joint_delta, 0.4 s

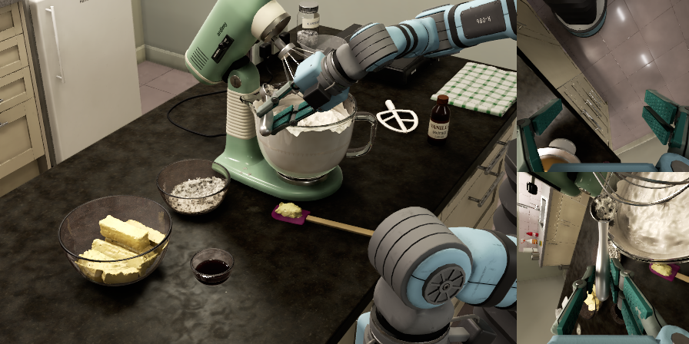R joints -5 62 129 18 -92 -32, 382 -479 214, 51 -53 -68, -65 28 -71, 23. L joints 69 0 46 0 -115 0, 552 212 230, 0 0 -100, 0 100 0, 120. Torso joints 415. Camera 826 568 809, -31 -79 -53, -93 37 0

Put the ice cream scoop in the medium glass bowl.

R440366520233557554477 L499500503500499500500
